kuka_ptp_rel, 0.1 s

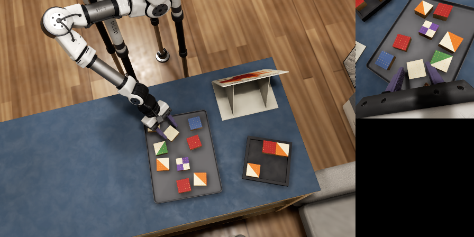R joints 101 112 -123 133 -117 19 31, 588 -209 53, 54 15 -83, 25 -97 -1, 55. Torso joints 668. Base. Camera 1032 -360 1433, -32 14 -94, 58 81 -7

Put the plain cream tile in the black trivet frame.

PTP_REL {A1 0.43, A2 -2.54, A3 0.42, A4 -0.59, A5 -0.34, A6 1.79, A7 -1.28}
